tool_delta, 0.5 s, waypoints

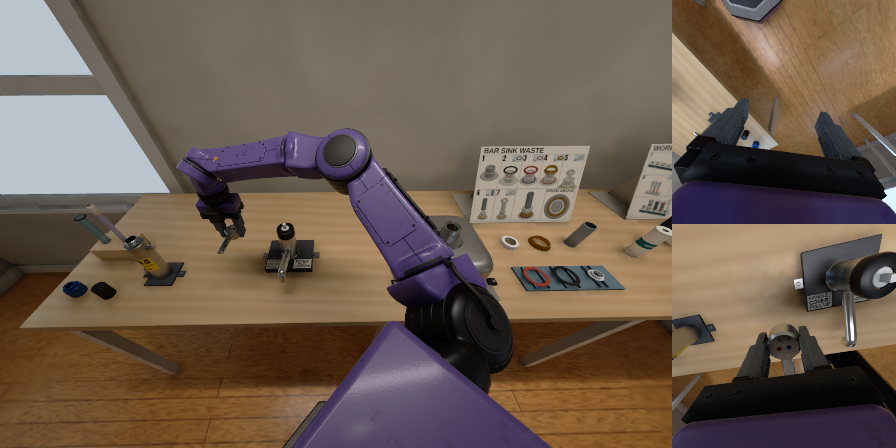R -298 477 440, 0 100 0, 100 0 1, 41. L -545 265 -36, 0 100 0, -69 0 -73, 94. Base. Head -46 45. Camera 665, 0 71 70, 100 0 0

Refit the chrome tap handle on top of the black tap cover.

R540612474500500500460 L500499500500500500500 B500500500
